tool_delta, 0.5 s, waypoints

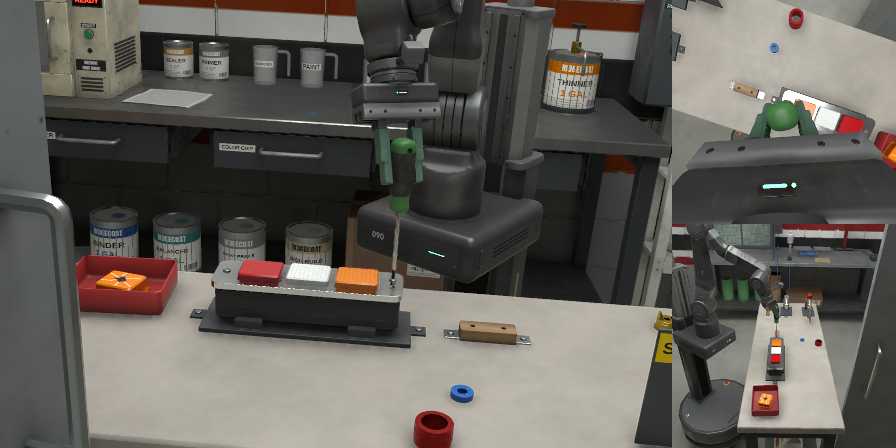R 102 310 1009, 12 91 -39, -95 -1 -32, 33. Base. Camera 546, 2 36 93, 100 -5 0

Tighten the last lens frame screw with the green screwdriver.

R498499504466499579490 B500500500
